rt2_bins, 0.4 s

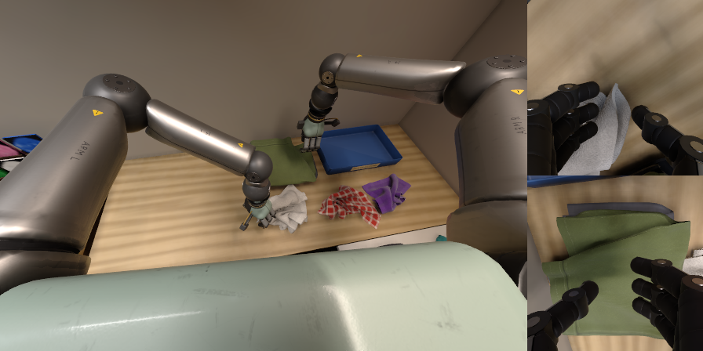R 609 -225 930, 8 3 -100, -99 -7 -8, 32, tips 0 -26 145, 23 24 146, 0 24 146, -23 24 146. L 347 -6 835, 0 1 -100, 61 79 1, 32, tips 0 26 145, 23 -24 147, 0 -24 146, -23 -24 146. Base. Head -5 58. Camera 124 -7 1487, 52 -4 -85, -9 -100 0

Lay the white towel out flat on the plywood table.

0 128 128 128 128 128 128 190 128 128 128 128 128 128 128 128 128 128 128 128 129 128 111 128 128 128 189 128 128 128 128 128 128 128 128 128 128 128 128 128 128 128 128 128
